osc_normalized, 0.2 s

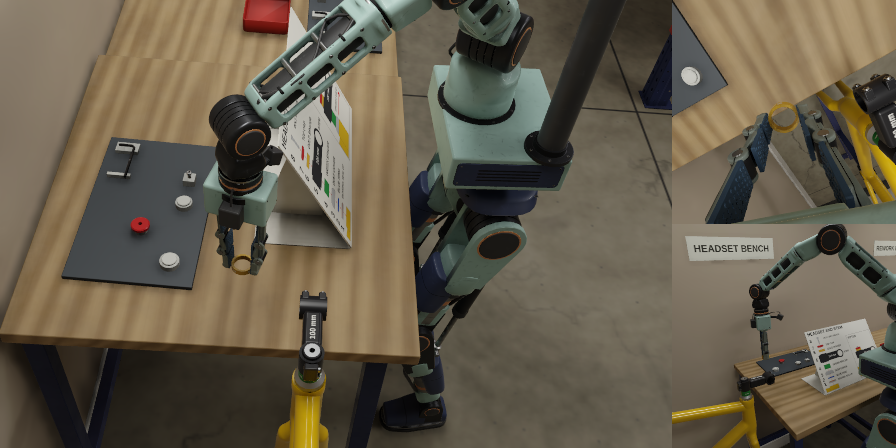R 464 354 192, 0 0 -100, -95 31 0, 34. Base. Camera 427 1128 1167, -9 -65 -75, -100 5 8

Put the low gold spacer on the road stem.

[-0.170, 0.239, 0.043, 0.000, 0.000, 0.000, 0.98, 0.000, 0.000, 0.000]
